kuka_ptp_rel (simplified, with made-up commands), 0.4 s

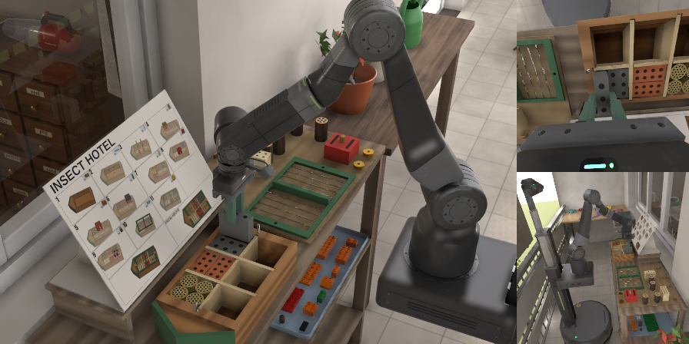R joints -27 34 92 0 54 29, 503 153 979, 0 0 -100, 3 100 0, 24. Torso joints 492. Base. Camera -94 1282 1995, 35 -74 -58, -90 -43 0

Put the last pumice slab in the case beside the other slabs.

PTP_REL {A1 -0.05, A2 3.02, A3 1.42, A4 0.00, A5 -4.45, A6 0.05}
GRIP(19.6)
